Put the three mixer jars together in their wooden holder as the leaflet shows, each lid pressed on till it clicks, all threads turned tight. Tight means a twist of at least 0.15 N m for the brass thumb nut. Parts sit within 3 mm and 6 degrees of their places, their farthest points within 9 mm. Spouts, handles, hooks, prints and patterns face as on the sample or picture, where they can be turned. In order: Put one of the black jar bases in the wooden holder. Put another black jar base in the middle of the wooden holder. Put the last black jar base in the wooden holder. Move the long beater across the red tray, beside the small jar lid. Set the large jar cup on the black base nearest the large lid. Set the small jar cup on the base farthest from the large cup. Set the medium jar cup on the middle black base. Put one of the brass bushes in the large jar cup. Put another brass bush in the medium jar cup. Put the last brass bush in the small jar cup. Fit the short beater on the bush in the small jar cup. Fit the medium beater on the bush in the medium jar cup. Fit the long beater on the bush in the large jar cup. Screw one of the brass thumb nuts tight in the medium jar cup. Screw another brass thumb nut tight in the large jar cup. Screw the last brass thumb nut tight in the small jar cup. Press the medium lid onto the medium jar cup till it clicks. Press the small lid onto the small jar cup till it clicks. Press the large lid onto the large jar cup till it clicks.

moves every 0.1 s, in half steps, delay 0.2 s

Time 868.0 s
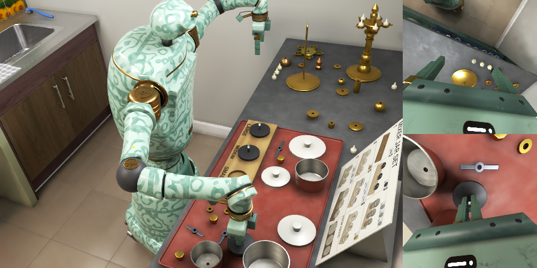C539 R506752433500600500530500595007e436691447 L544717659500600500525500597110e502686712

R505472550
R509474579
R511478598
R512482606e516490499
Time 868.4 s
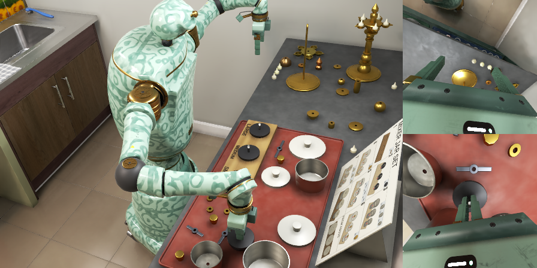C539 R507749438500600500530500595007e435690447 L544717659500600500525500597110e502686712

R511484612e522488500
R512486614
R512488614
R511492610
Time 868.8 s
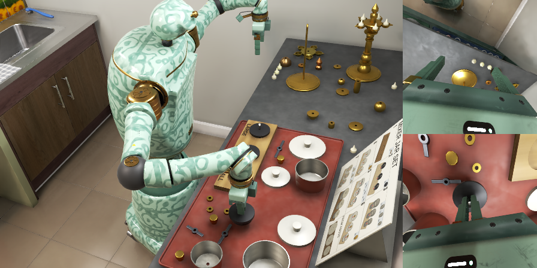C539 R509745459500600499530501595007e438689447 L544717659500600500525500597110e502686712

R512496606
R510500598
R508502575
R505504548
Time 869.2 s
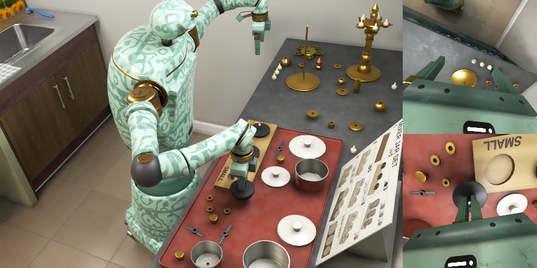C539 R512743482500600500530500595007e448688448 L544717659500600500525500597110e502686712

R502504523
R499500506500500498500
R500498500
hold
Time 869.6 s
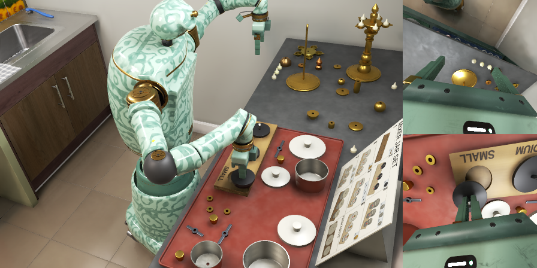C539 R513744493500600500530500595007e455688450 L544717659500600500526500597110e502686712

hold
hold
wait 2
R490500518
R483502535
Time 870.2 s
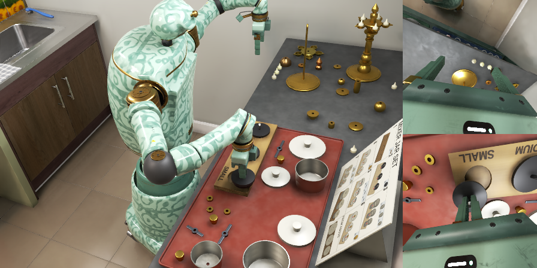C539 R513744493500600500530500595007e455688450 L544717659500600500525500597110e502686712

R479504543
R480508539
R487516524
R494518509
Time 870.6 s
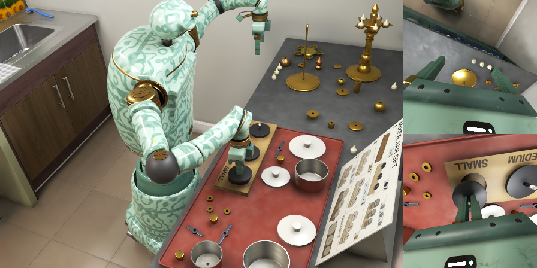C539 R510745500501600500530500595007e457688450 L544717659500600500525500597110e502686712

R498518502
R500514500
R500508500
hold
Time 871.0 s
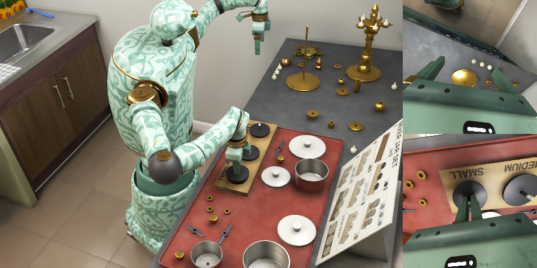C539 R509749502500600500530500595007e458689450 L544717659500600500525500597110e502686712

hold
hold
R498500500500500500514
hold
hold
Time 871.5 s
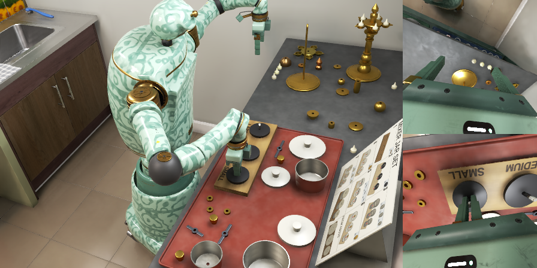C539 R509750502500600500530500595007e458690451 L544717659500600500525500597110e502686712

R500498500
R500492500
R500482500
R500470502
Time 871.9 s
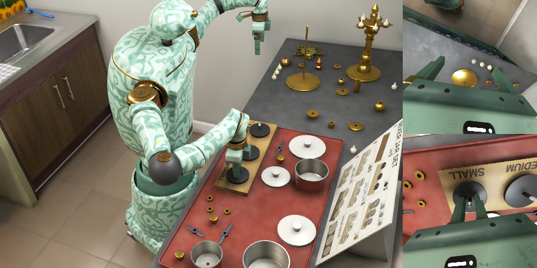C539 R509750502500600500530500595021e458690450 L544717659500600500525500597110e502686712

R500460502
R509462508500492502513
R522474521500480502500
R537488532500468500500
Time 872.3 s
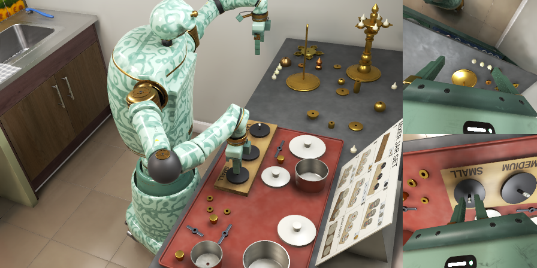C539 R509745502500600500530500595021e458687450 L544717659500600500525500597110e502686712

R545498539500464500500
R547502542500462500500
R547506542500462500500
R547508542500462498500
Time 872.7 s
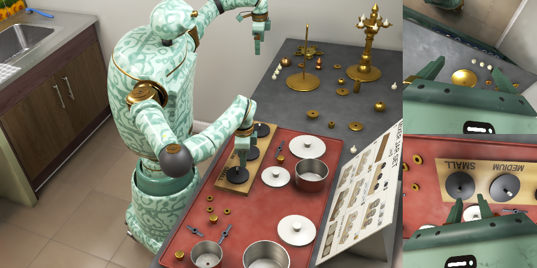C539 R516741508500600500511500599034e467686454 L544717659500600500525500597110e502686712

R547508542500462498500
R547508542500462498500
R547508540500460500500
R547510540500460500500
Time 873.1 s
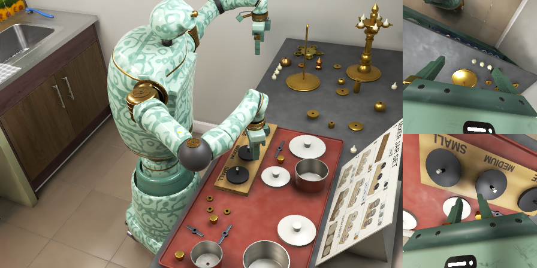C539 R526743516500600500483500599034e480688461 L544717659500600500525500597110e502686712

R547512542500462498500
R545512541500462498500
R545514539500462500500
R545516539502462500500
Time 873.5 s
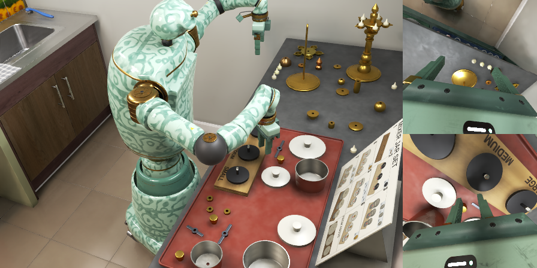C539 R536745525500600500456500590034e490691469 L544717659500600500525500597110e502686712

R543520539502462498500
R540522536500466498500
R532522527500472498500
R519518516500480498500
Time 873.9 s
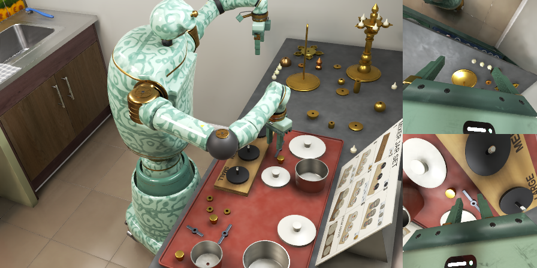C539 R545749533499600500433499574034e498696479 L544717659500600500525500597110e502686712

R509514508500488498500
R501506504500494498500
hold
hold
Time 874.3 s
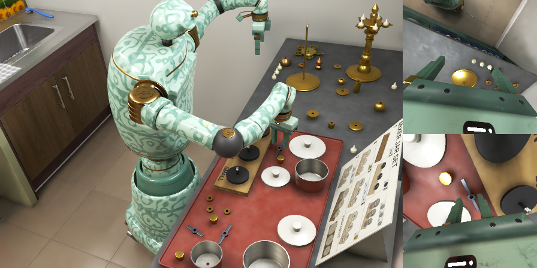C539 R550753537500600500422500562034e501700484 L544717659500600500526500597110e502686712

hold
hold
R499514504500498500500
R501528506
R501534504
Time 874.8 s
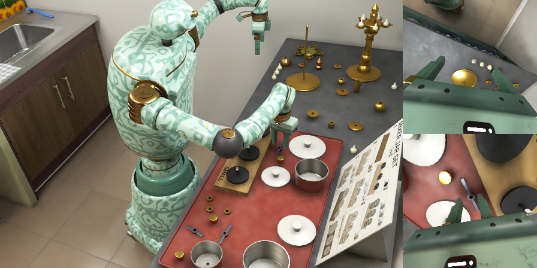C539 R550753538500600500421500562034e501700484 L544717659500600500525500597110e502686712

R500528502
R500516502
hold
R498504500500500500466
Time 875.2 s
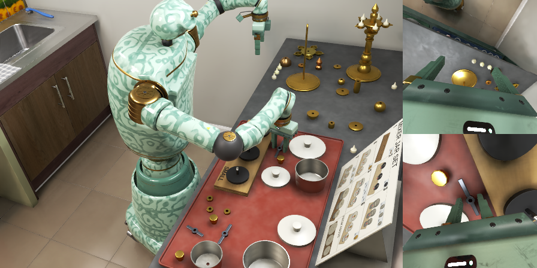C539 R550759538500600500421500561034e501704485 L544717659500600500525500597110e502686712

hold
hold
hold
R500494500
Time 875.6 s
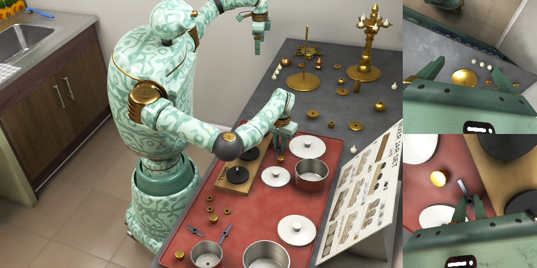C539 R550759539501600500421500561019e501705485 L544717659500600500525500597110e502686712

R500474498
R499450485
R495432460
R495430434
R493438411
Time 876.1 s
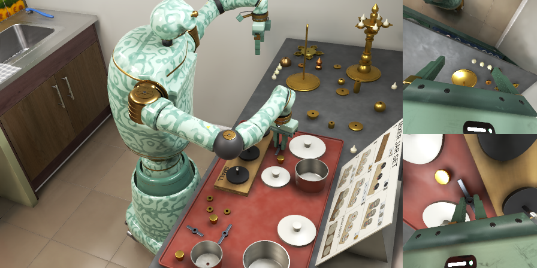C539 R550755538500600500421500561019e501701484 L544717659500600500525500597110e502686712

R492448396500500502500
R490454392
R491460390
R491466388
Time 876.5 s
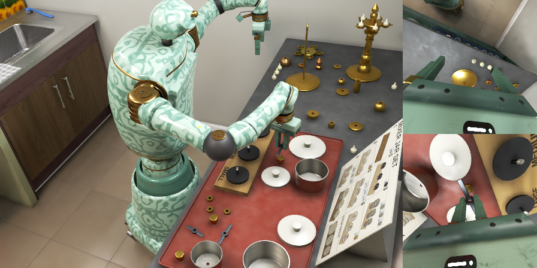C539 R549742521500600500421500561019e494693474 L544717659500600500525500597110e502686712

R492476386
R491492388
R491516400
R493542421
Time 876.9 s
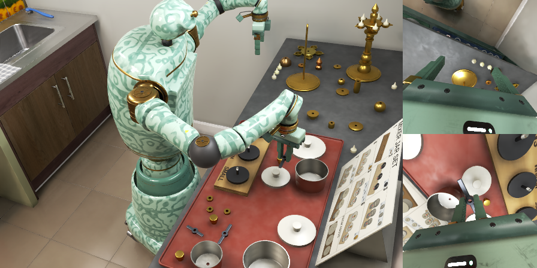C539 R548735497500600500421500561019e484690464 L544717659500600500525500597110e502686712

R496570448
R497592471
R498592487
R498572498
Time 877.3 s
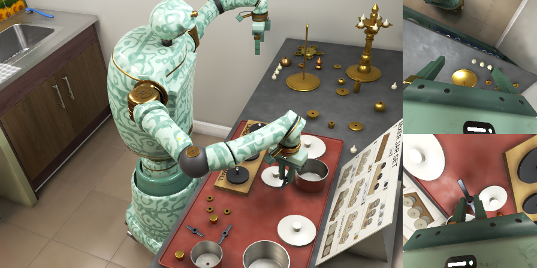C539 R546743480500600500421500561019e478695460 L544717659500600500525500597110e502686712

R500546502
R498524502
R500510500
hold
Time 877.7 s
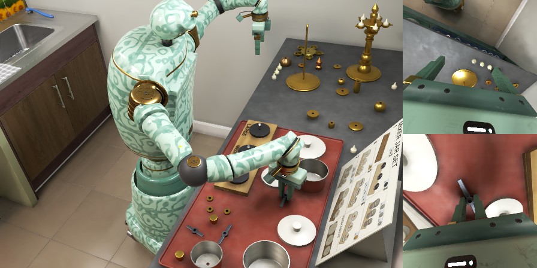C539 R546758479500600500421500561019e476703460 L544717659500600500525500597110e502686712

hold
hold
R498504500500500500511
hold
hold
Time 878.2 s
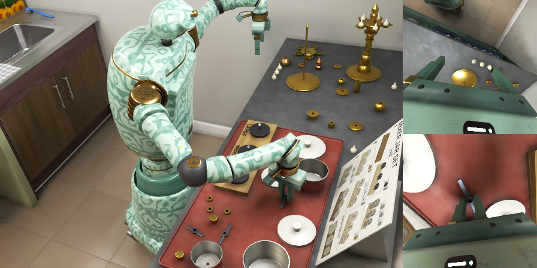C539 R546759479500600500421500561019e476704460 L544717659500600500525500597110e502686712

hold
R498496502500500502500
R496482499500502502500
R492468486500510500492
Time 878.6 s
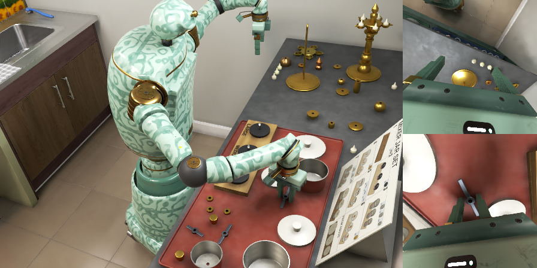C539 R546759479501600500421500561029e476704460 L544717659500600500525500597110e502686712

R486462469498522500500
R481462451498532500500
R477466442498536502500
R475468440498538502500
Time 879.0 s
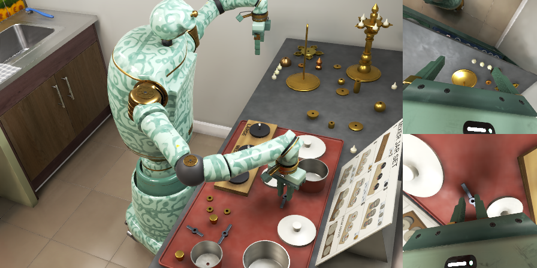C539 R544753474500600499428501569022e475701459 L544717659500600500525500597110e502686712

R475470440496538501500
R473472438496538499500
R473474438498536500500
R473474438498536500500
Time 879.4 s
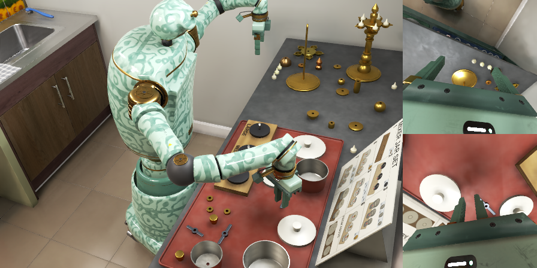C539 R540747462499600497449502586022e469696455 L544717659500600500525500597110e502686712

R475476438496538499500
R474478436496538499500
R474480436496536499500
R474480436496538499500
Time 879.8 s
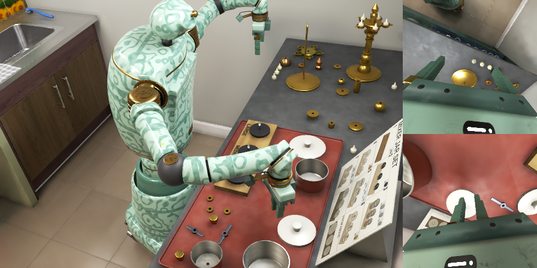C539 R534742449499600496474504597022e463693452 L544717659500600500525500597110e502686712

R474480436496538499500
R472484435496536499500
R474486436496536497500
R477490442496534497500
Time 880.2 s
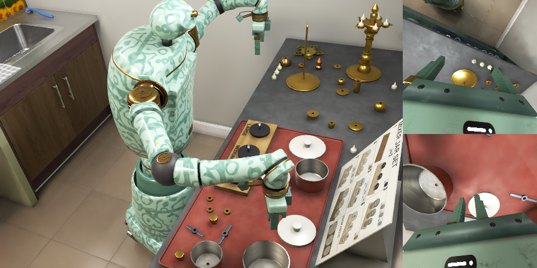C539 R529738435498600494501506600022e460691451 L544717659500600500525500597110e502686712

R481492453498528498500
R486496469498518500500
R491498482498510500500
R496500491
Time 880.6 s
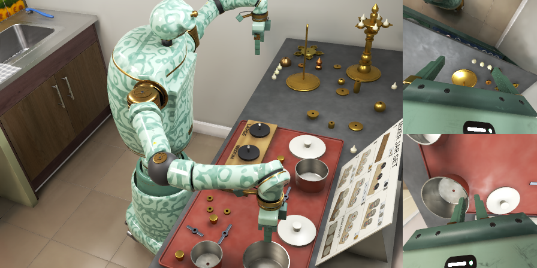C539 R524736424498600494523507597022e457690450 L544717659500600500525500597110e502686712

R498498498
hold
hold
hold
R500500500
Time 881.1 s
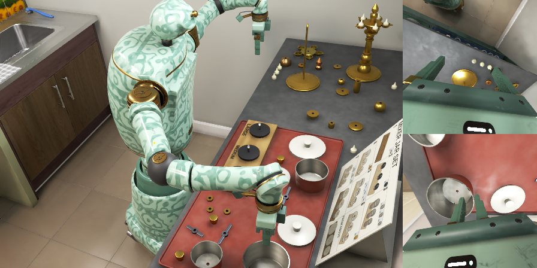C539 R524736422498600493526507596022e457690450 L544717659500600500525500597110e502686712

hold
R506508503
R509518506
R507532505
R504542503
R502536500
